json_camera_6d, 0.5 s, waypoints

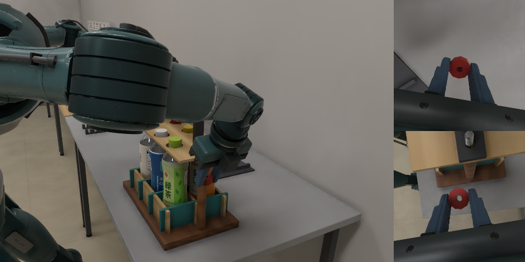R 22 101 703, -26 70 67, 85 -16 50, 28. L -181 -32 1201, -4 96 28, -95 -13 29, 29. Base. Camera 1262, 2 -94 -33
{"right": {"position": [0.022, 0.101, 0.703], "rotation": [-0.455, -0.698, 0.553, 0.851, -0.157, 0.501], "gripper": 0.028}, "left": {"position": [-0.181, -0.032, 1.201], "rotation": [-0.312, 0.253, -0.916, -0.949, -0.125, 0.289], "gripper": 0.029}, "base": [0.000, 0.000, 0.000]}

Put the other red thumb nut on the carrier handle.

{"right": {"position": [0.019, -0.005, 0.722], "rotation": [-0.566, -0.675, 0.473, 0.758, -0.201, 0.621], "gripper": 0.000}, "left": {"position": [-0.149, -0.080, 1.070], "rotation": [0.009, 0.271, -0.962, -1.000, -0.019, -0.014], "gripper": 0.000}, "base": [0.000, 0.000, 0.000]}
